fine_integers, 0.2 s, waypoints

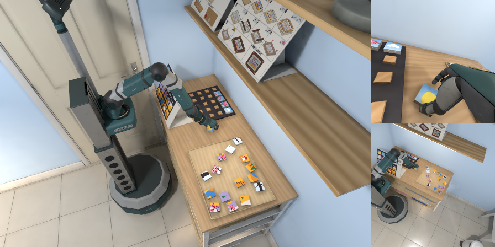R 621 -176 24, 18 21 -96, 76 -65 0, 39, tips 15 10 125, 15 84 125, 6 44 74. Base. Camera 162 -1058 1227, 19 62 -76, 93 -36 -6
62061,-17583,2359,-27241,-12543,-3917,3886,1522,1005,12458,1542,8417,12528,636,4364,7428,0,0,0

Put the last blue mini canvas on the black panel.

61525,-17184,1939,-27237,-12548,-3922,3878,1524,1006,12458,1548,8418,12564,633,4364,7439,7,-1,0
